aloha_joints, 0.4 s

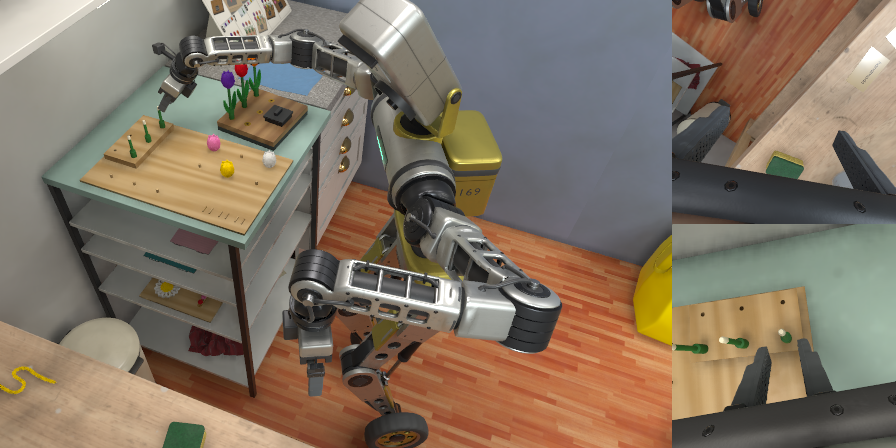R joints 76 54 -68 72 -121 73 39, 617 -437 115, 48 -20 -86, -38 -92 0, 30. L joints 28 115 -15 115 116 -94 16, 291 431 234, 0 0 -100, 0 100 0, 110. Torso joints 416. Base. Camera 342 889 1056, -11 -67 -74, -99 11 5
[0.488, 2.008, -0.263, 2.005, 2.028, -1.635, 0.287, 1.00, 1.325, 0.942, -1.184, 1.248, -2.106, 1.272, 0.686, 0.27, 0.416, 0.000, 0.000, 0.000]

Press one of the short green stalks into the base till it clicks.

[0.489, 2.008, -0.264, 2.005, 2.028, -1.635, 0.286, 1.00, 1.295, 0.892, -1.191, 1.143, -2.115, 1.202, 0.650, 0.27, 0.416, 0.000, 0.000, 0.000]
